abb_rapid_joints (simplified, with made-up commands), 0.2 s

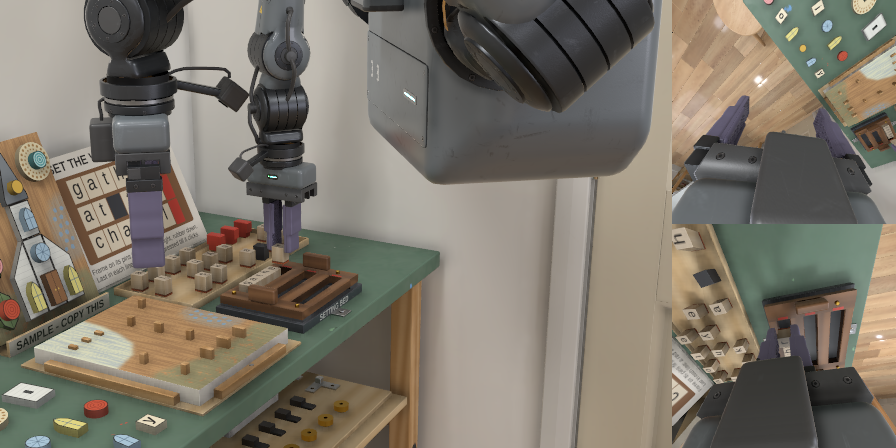R joints -17 121 -67 120 -3 -1 -129, 115 -574 74, 0 0 -100, -78 62 0, 19. L joints 138 -7 -122 119 -35 26 -146, 317 -46 268, 0 0 -100, 0 -100 0, 94. Torso joints 591. Base. Camera 319 927 587, -18 -94 -31, -98 19 0
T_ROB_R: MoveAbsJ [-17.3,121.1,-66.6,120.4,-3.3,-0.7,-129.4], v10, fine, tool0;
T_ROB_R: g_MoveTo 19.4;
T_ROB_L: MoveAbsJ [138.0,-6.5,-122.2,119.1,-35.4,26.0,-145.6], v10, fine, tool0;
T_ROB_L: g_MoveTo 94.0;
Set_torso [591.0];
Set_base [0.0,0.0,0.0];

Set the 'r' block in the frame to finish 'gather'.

T_ROB_R: MoveAbsJ [-17.5,119.7,-66.4,119.5,-3.4,-1.2,-129.6], v40, fine, tool0;
T_ROB_R: g_MoveTo 0.4;
Set_base [0.0,0.2,0.0];
